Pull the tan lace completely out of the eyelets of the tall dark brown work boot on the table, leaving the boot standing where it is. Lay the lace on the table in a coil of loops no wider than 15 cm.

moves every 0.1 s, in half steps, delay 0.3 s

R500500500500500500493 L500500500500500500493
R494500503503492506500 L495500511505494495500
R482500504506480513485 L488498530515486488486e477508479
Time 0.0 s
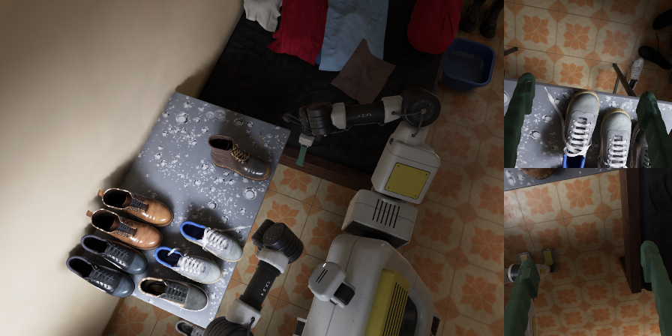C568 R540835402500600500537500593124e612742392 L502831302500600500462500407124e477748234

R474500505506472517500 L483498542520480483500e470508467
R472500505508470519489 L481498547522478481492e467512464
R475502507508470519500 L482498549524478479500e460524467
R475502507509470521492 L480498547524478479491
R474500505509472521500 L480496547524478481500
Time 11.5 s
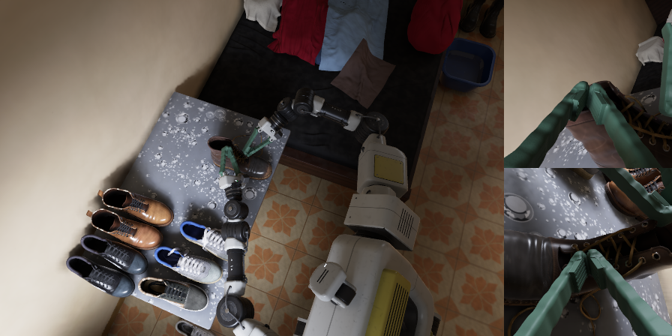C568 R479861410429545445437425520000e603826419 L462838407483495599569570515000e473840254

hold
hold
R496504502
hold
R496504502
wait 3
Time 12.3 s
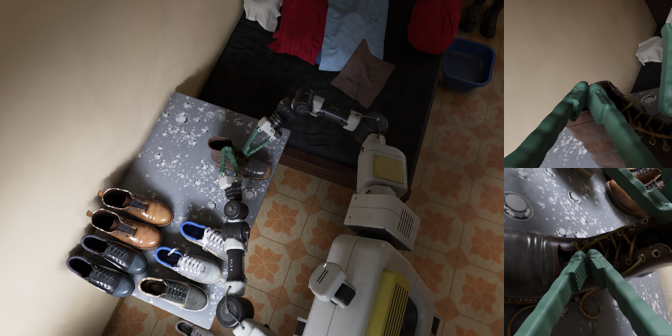C568 R479861410429545445437425520000e602826419 L462838407483495599569570515000e473840254

hold
R493488491504498514510
R488474481507496525508
R481476476504498520500
R471486479501500510500
R470500488
R479508496 L490518499
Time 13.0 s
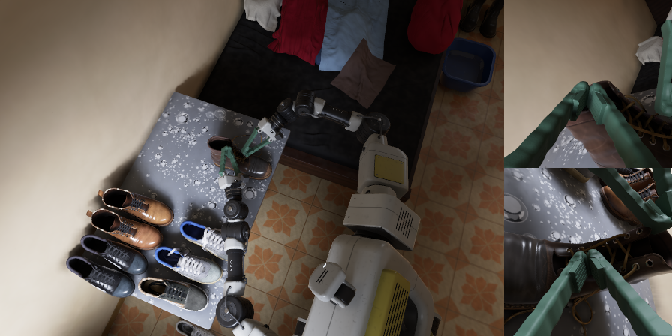C568 R478858408426540445444419516001e605827419 L462838407483495599569570515000e473840254

R484510502
R486510502
R490508501
hold
hold
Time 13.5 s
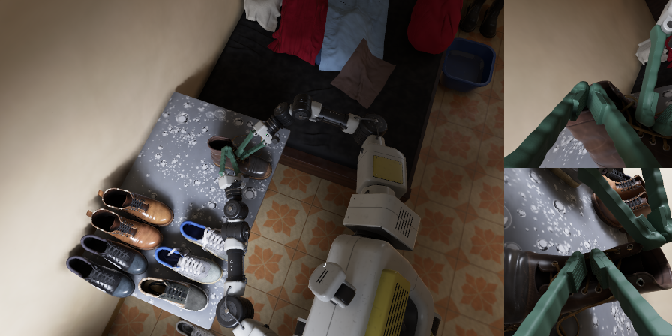C568 R472857405424537446448416516006e602830418 L462838407483495599569570515000e473840254

hold
hold
hold
R495506505 L494518499
R493508507
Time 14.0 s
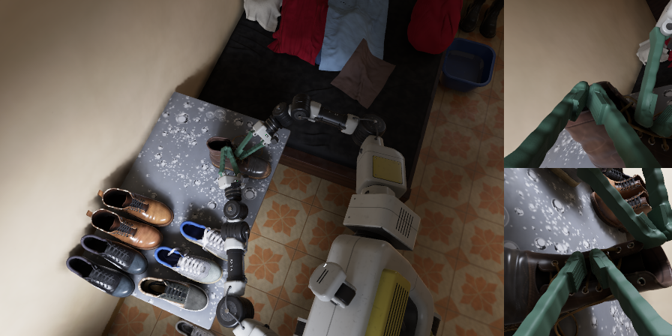C568 R471857405424536446448416516006e601830418 L461838407483495598569571515000e473840254

hold
hold
R496506502
hold
R496506502500500500495
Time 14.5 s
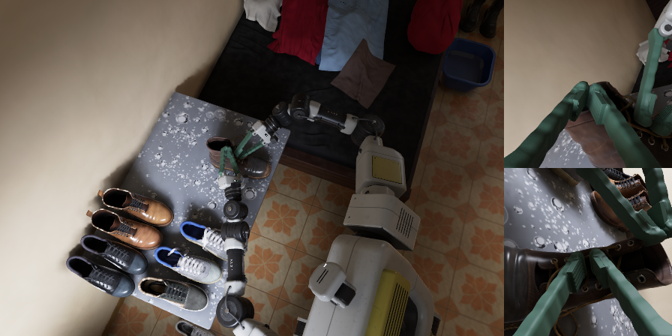C568 R471857406424536446448416516006e600830419 L461838407483495598569571515000e473840254

hold
hold
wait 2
R498504500
hold
hold
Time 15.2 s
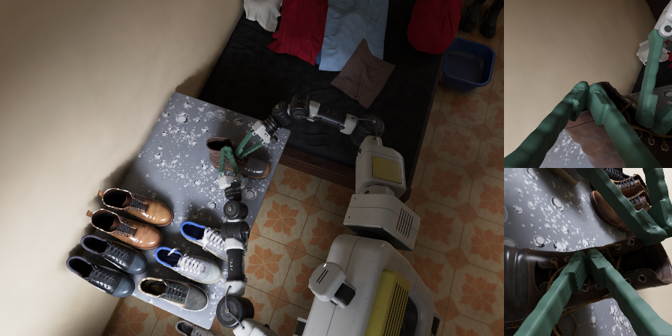C568 R471858406424536445448416516000e600830418 L461838407483495598569571515000e473840254

R507502505
R513500508
R514500512
R512502515
R510504517
R510506519
R511506521
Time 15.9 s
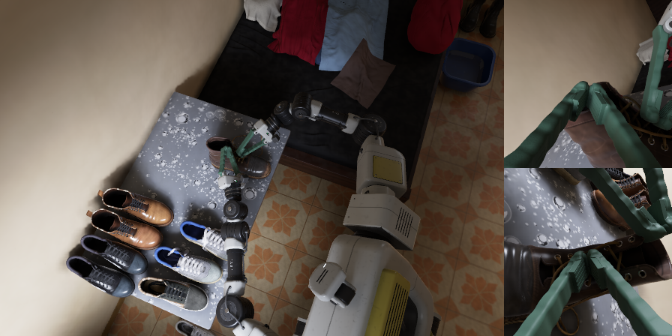C568 R473858408424536446448416516000e602829419 L461838407483495598569571515000e473840254

R509506521
R506504515
hold
hold
hold
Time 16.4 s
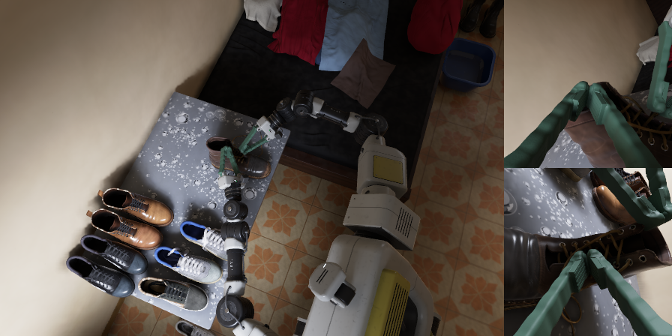C568 R475859412424536445448416516000e603828419 L461838407483495598569571515000e473840254

hold
R500502504
hold
R500502504
hold
hold
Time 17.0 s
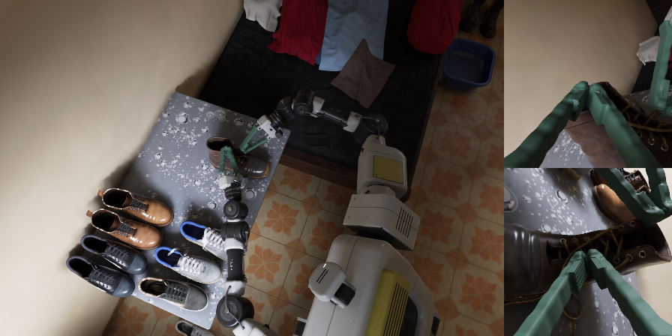C568 R476859413424536445448416516000e603828419 L461838407483495598569571515000e473840254

R500502502500500500510
R500502502500500500508
hold
hold
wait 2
R493498491
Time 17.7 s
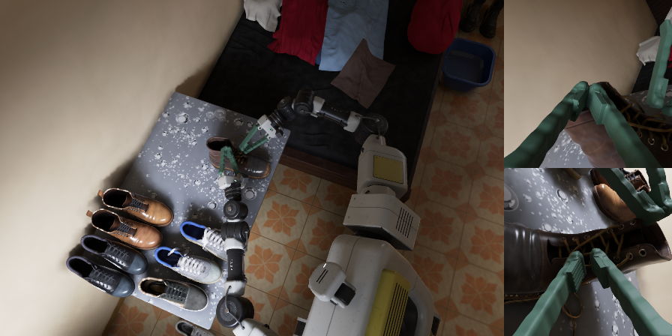C568 R476859413424536446448416516006e603828419 L461838407483495598569571515000e473840254

R487496479
R483496476
R483496480
R484498484
R484500488
R485504492
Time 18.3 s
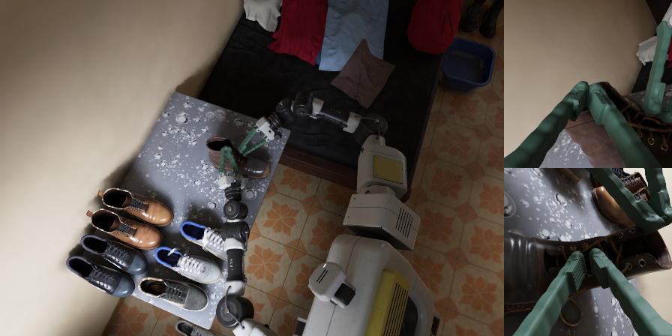C568 R474858410424536446448416516006e603829419 L461838407483495598569571515000e473840254

R485508494
R490506499
hold
hold
hold
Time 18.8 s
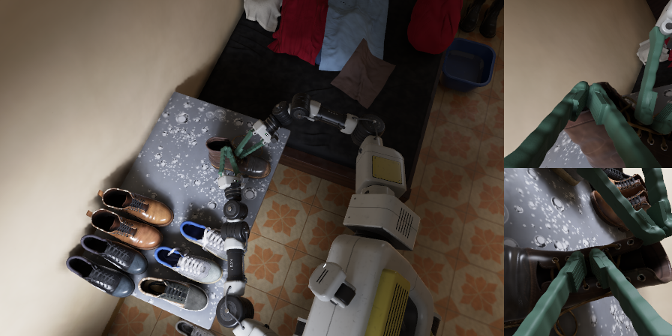C568 R471857406424536445448416516006e600830418 L461838407483495598569571515000e473840254

R504500503498502498500
R515496506496506498500e534482500
R515494506490516501500e554474499
R513496505482524504500e566470496
R508498503478526505500
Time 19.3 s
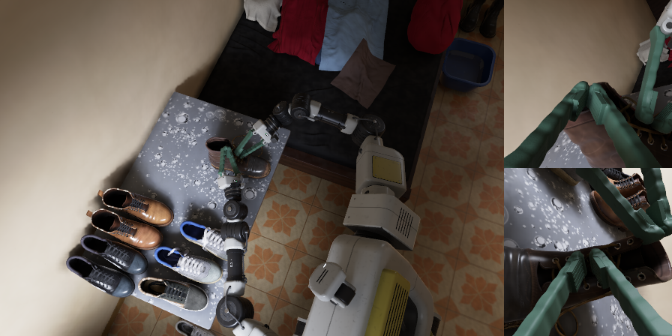C568 R472857407424536446448416517006e601830418 L461838407483495598569571515000e473840254

R506496503476526505500
R506496503476528505500
R506496503478528505500
R506496503479528507500
R506498501479526507500
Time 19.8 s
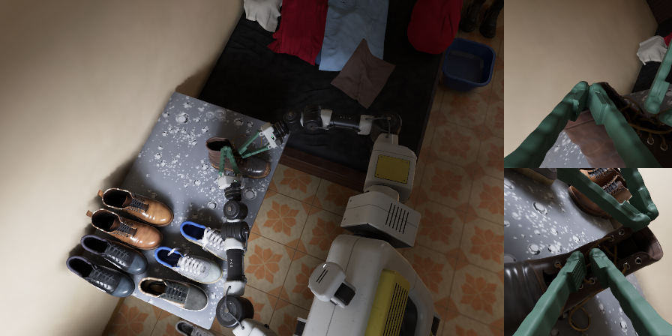C568 R475856407413526459457420542006e616823417 L461838407483495598569571515000e473840254

R504500502486516504500
hold
hold
hold
R496500500490510497500
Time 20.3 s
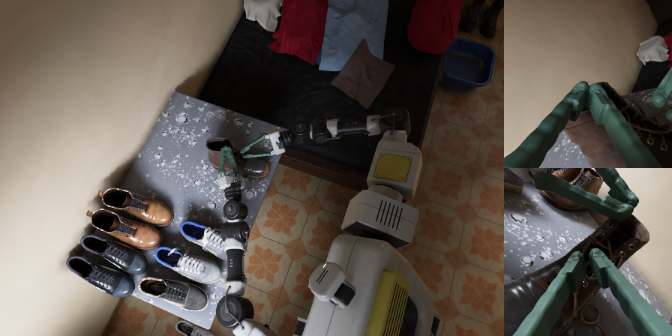C568 R477855408405517474470427562006e621813417 L461838407483495598569571515000e473840254

R492500501477520497500
R492498501473524495500
R492498501475522495500
R492498499475522495500
R492500499475524495500
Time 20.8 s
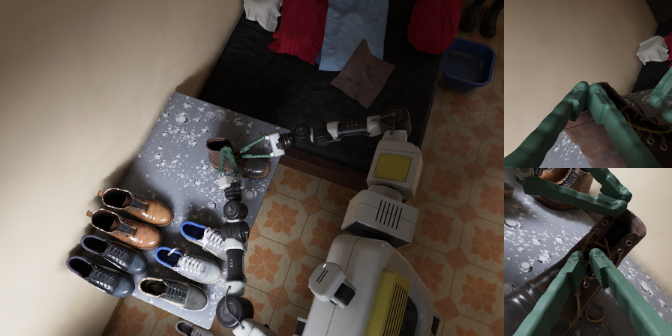C568 R476855408403517481475435572006e622812417 L461838407483495598569571515000e473840254

R492500501475524495500
R494500501475524495500
R494500501475524495500
R492498501473524497503
R492498501473522497500
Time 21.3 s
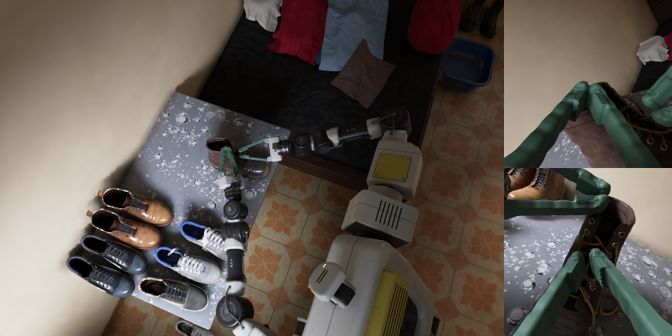C568 R474854408402519498490455589006e622813417 L461838407483495598569571515000e473840254

R492500501475522495500
R492500501477522495500
R492502501479520494500
R490506503488512497500
R487510506
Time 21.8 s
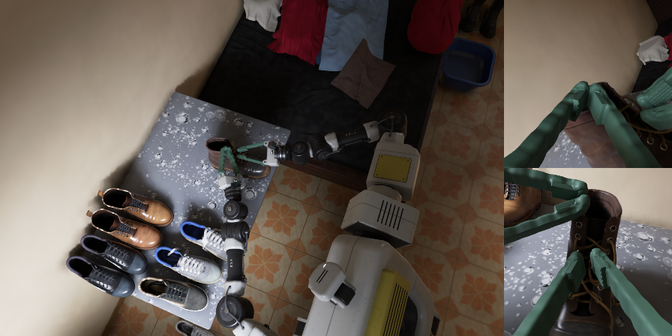C568 R472853407404524514509477597008e620818417 L461838407483495598569571515000e473840254

R487512506
R489510505
R492508503
hold
hold
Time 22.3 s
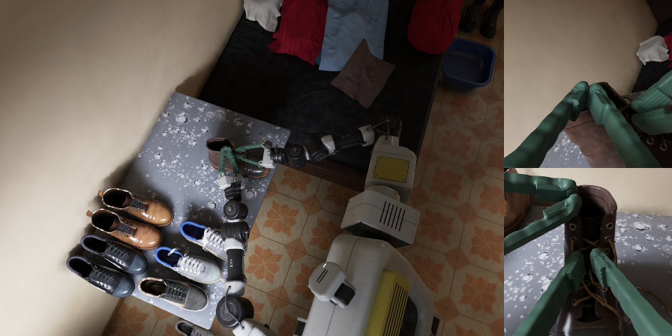C568 R470855408406527519516484598008e617827416 L461838407483495598569571515000e473840254

R494506503500500498492
hold
R494506503500500500500
hold
hold
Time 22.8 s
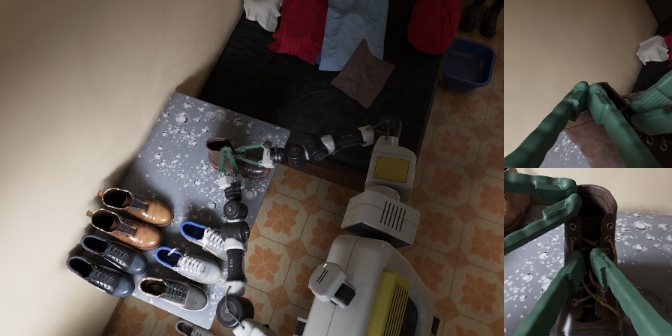C568 R470855408406527519515485598007e617827416 L461838407483495598569571515000e473840254

hold
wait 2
R506502501
R514500502502500500500
R516496502508494503500
R515496504515488504500
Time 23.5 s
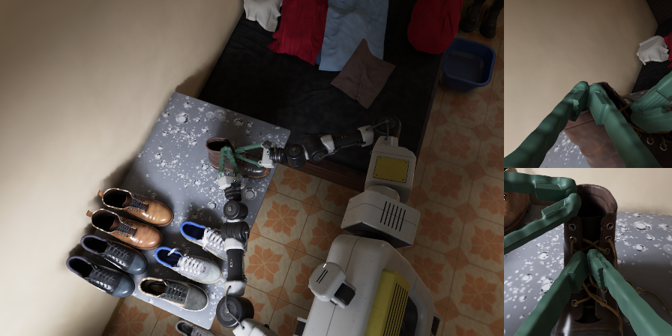C568 R469855408406527519515485598000e617828416 L461838407483495598569571515000e473840254

R511498507521484506500
R507498507525482507500
R507498509527480509500
R509498509527480509500
R509500509527480509500
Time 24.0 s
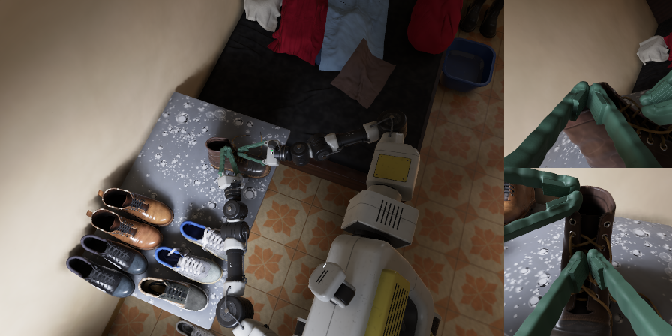C568 R473854409404523514509475596001e621818417 L461838407483495598569571515000e473840254

R507500509525478509500
R505502509523474507500
R505502509521472506500
R505502509519472504500
R503504510519472504500
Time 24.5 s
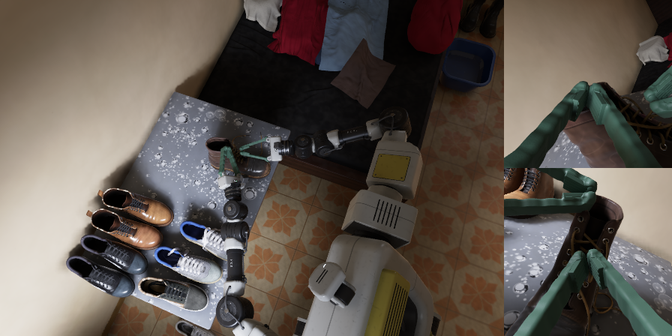C568 R475854411401513500494452588001e622814417 L461838407483495598569570515000e473840254

R503504510519472504500
R503504510519472504500
R503504512519470504500
R503504512519470504500
R503504512519472504500
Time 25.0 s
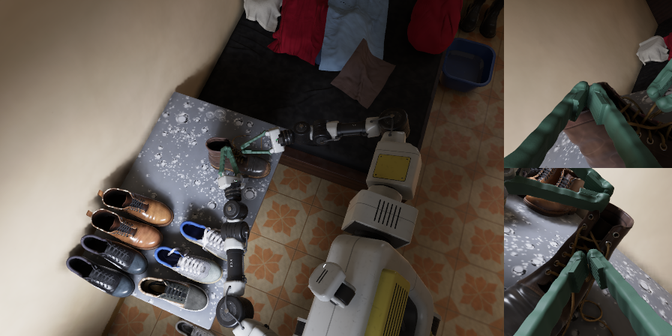C568 R476854412403511476475437573001e621817417 L461838407483495598569570515000e473840254

R503504510519472504500
R503504510519472504500
R501504508516474502500e450524506
R499508510514478502500
R495510513510484501500
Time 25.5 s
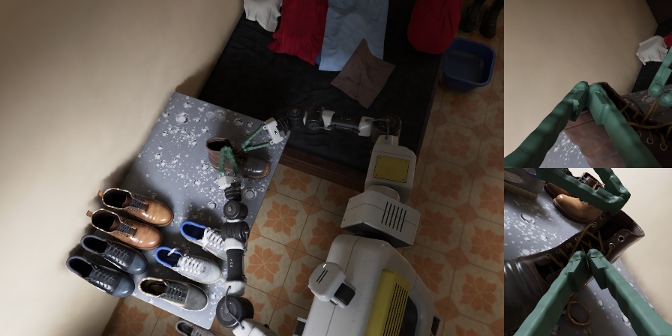C568 R477855415413513453461424552001e616827417 L461838407483495598569571515000e473840254

R490510517
R488512518502498500500
R492512513
hold
hold
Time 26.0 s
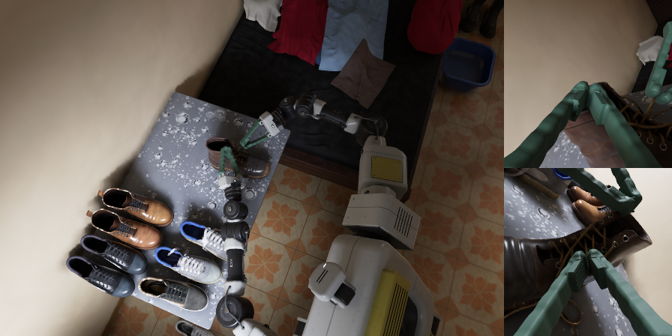C568 R476857417421517441455418536001e603830418 L461838407483495598569570515000e473840254

hold
R498502502500500500511
hold
hold
hold
hold
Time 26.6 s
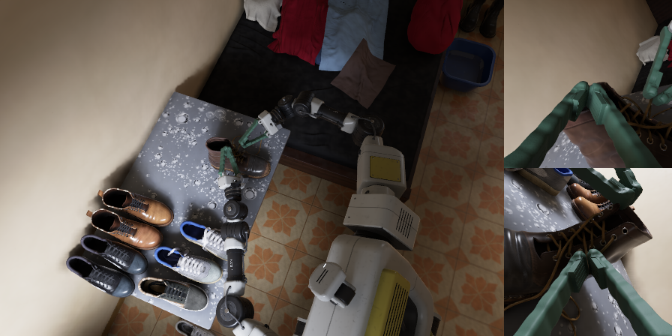C568 R475858419421517440456418535000e601830418 L461838407483495598569570515000e473840254

hold
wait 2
R511496507500502498500
R522490513500504498500
R523490507502508498500
R515492494503514496500
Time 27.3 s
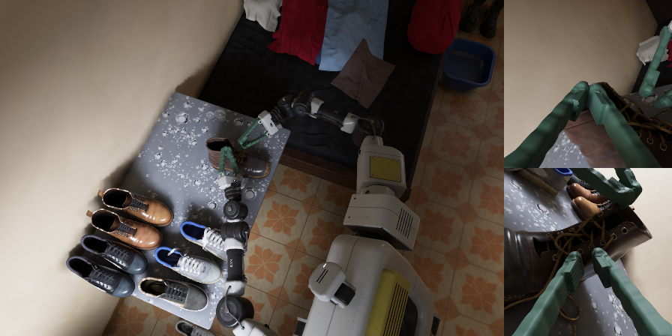C568 R475858419421517440456418535012e601830418 L461838407483495598569571515000e473840254

R512488486503518494503e564458496
R507488473502516496503
R499490460502512498497
R490498453
R484500454500502500500
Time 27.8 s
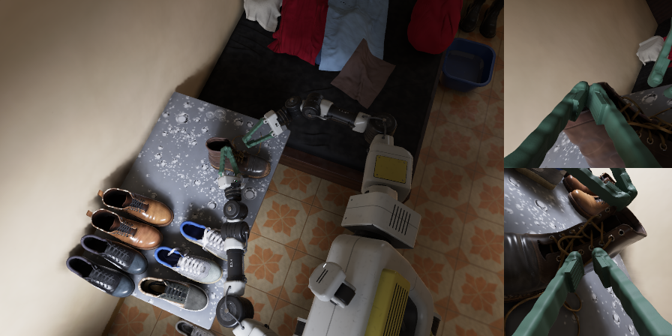C568 R480855419417521449456419538012e613824418 L461838407483495598569571515000e473840254

R486504467
R492504487
hold
hold
hold
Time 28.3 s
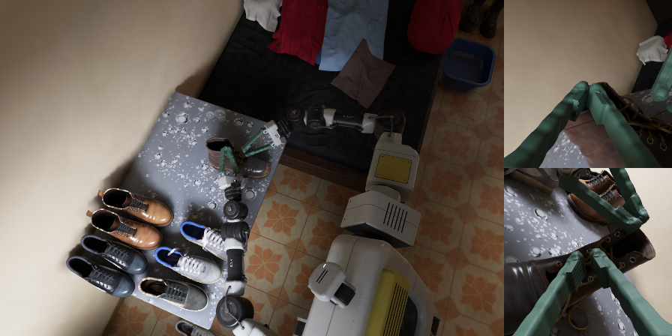C568 R478854408414522454457419540007e618819417 L461838407483495598569570515000e473840254

hold
R496502500490510497500
R494502501479522494500
R496502498477526495500
R496502498477526495500
R496504498475526495500
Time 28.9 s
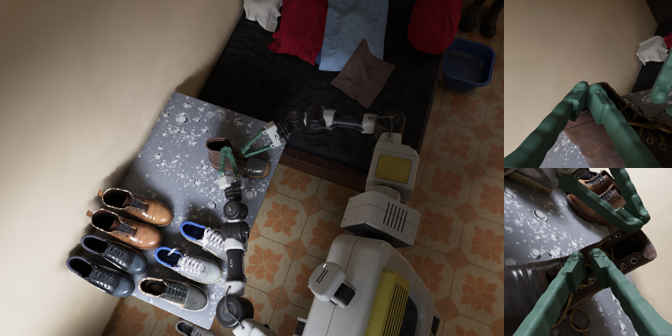C568 R478854408413522456458420543007e618819417 L461838407483495598569570515000e473840254

R496502500475526497500
R496502500477526495500
R496504498477526495500
R494504499477526495500
R494504501477526495500
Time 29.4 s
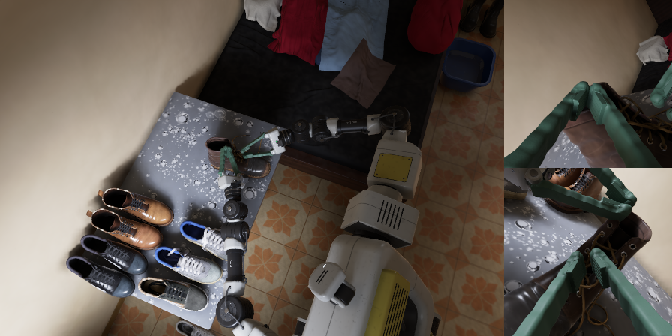C568 R477854407405518473468435569007e622812417 L461838407483495598569570515000e473840254

R496504500477526495500
R498504498477526495500
R496504498475526495500
R496504498475526495500
R496504500477526495500
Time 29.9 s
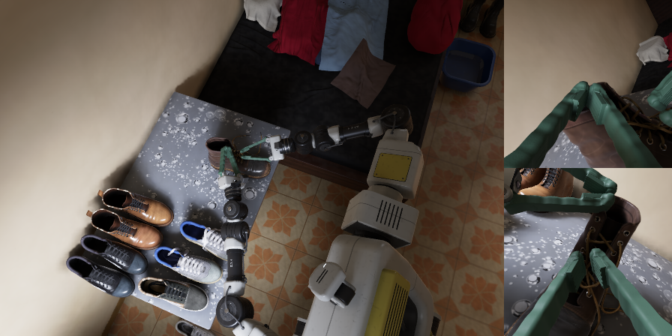C568 R476855407402520493484453587007e622810417 L461838407483495598569570515000e473840254

R496504500477526495500
R496504498477526495500
R496504498477526493500
R496506498477524495500
R494508501481520494500
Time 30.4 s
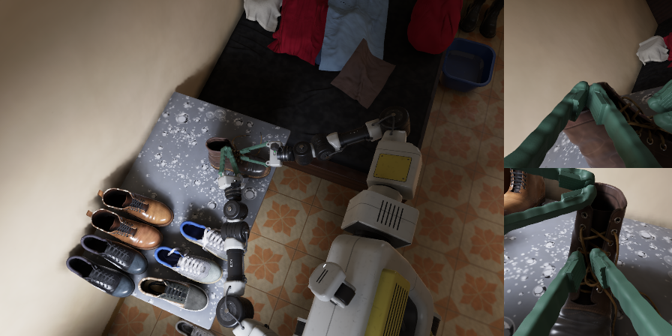C568 R475855406404525512505474596007e621814417 L461838407483495598569570515000e473840254

R490508503488512497500
R489508505496506498500
R489510505
R486508504
R490508501
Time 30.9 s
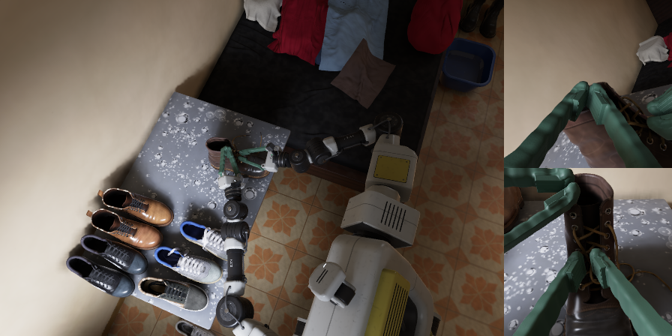C568 R474856406409532525523491597007e617825417 L461838407483495598569570515000e473840254

hold
hold
hold
hold
hold
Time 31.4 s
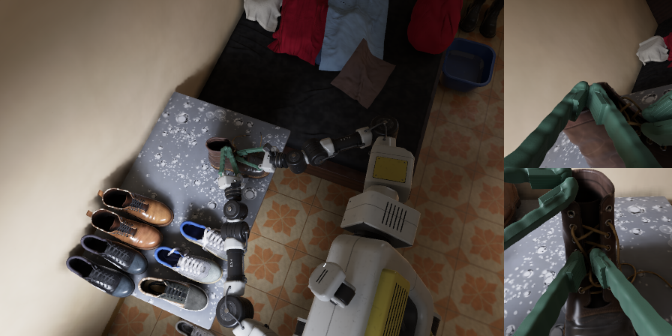C568 R471858407409533526524491597007e615829416 L461838407483495598569570515000e473840254

R500500502
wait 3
R500502500500500500493
hold
hold
R498502502
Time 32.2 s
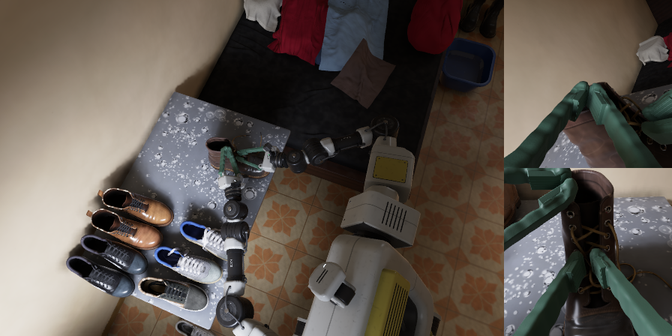C568 R472858407409533526524491597007e615829416 L461838407483495598569570515000e473840254

hold
hold
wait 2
R509496505
R519490508500498500500
R520490512508492503500
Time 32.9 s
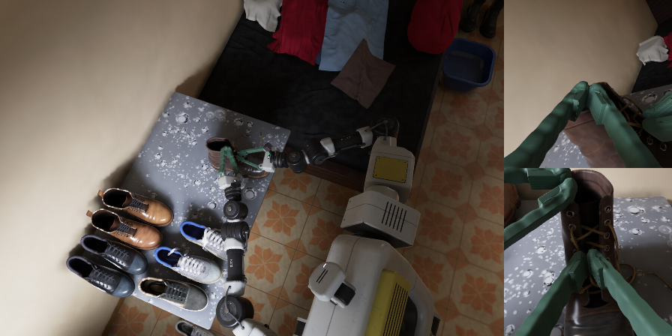C568 R472858407409533526524491597000e615829416 L461838407483495598569570515000e473840254

R514492512517484506500
R510494517523480507500
R508494519525480509500
R508496519527478509500
R508498519527478509500
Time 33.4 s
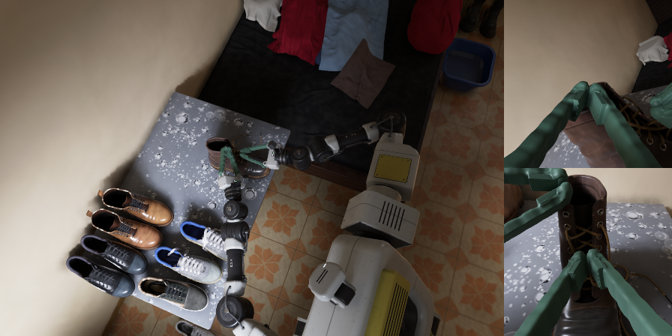C568 R475856409407529522519486597000e620818417 L461838407483495598569570515000e473840254

R508496519528478511500
R506498519525480509500
R505502524521484508500
R502504530515488506500
R498506534508494503500
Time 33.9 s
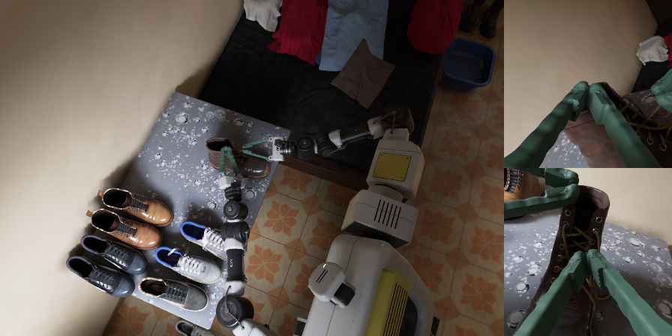C568 R478854413402517508501463593000e622808417 L461838407483495598569570515000e473840254

R492510537
R491512539500500500500
R490512537
R493508525
hold
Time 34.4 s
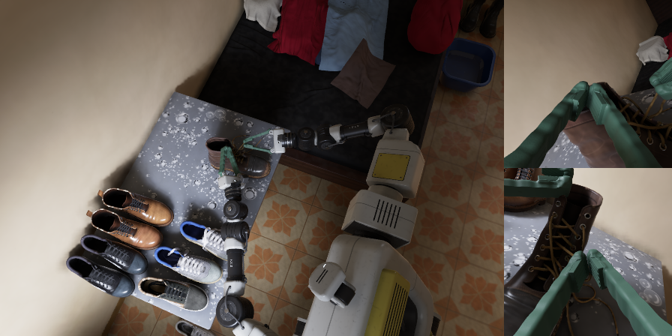C568 R478855420401513501494452587000e622810417 L461838407483495598569570515000e473840254

R498502504
hold
R502504500
R512506486
R523512471
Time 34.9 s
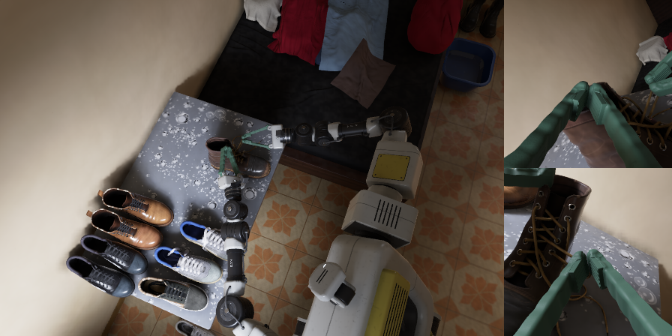C568 R476856425401512500494452587000e622814417 L461838407483495598569570515000e473840254

R523514461498502498500
R519514459496504497500
R512514464489510493500
R505514471482518488500
R499514474480522484500
